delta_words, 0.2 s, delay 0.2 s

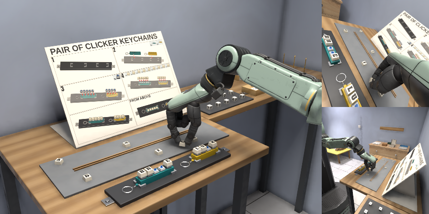R 60 451 879, 0 100 0, -91 1 41, 1, tips 19 42 149, 22 70 151, 8 53 83, -13 48 74. Base. Camera 486, 0 38 93, 100 0 0

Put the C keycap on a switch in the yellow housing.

R right 44 up 32 near 36 tipnear 1 cw 23 tipright 1 close 1t500507498i501492498m500500497r500502497 B500500500
